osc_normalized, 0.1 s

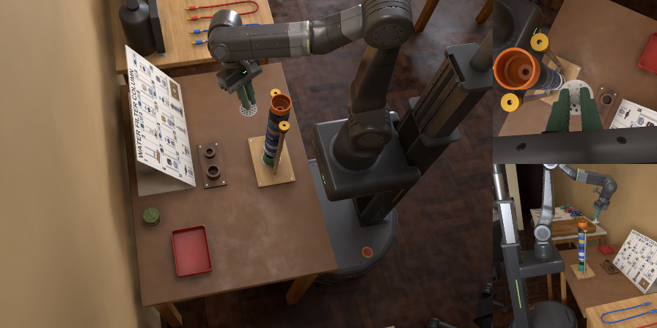R 403 -78 404, -21 37 -90, 87 50 0, 12. Base. Camera 579 608 1499, -11 -42 -90, -98 19 3

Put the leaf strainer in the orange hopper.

[-0.086, -0.060, 0.051, 0.000, 0.000, 0.000, 1.00, 0.000, 0.000, 0.000]
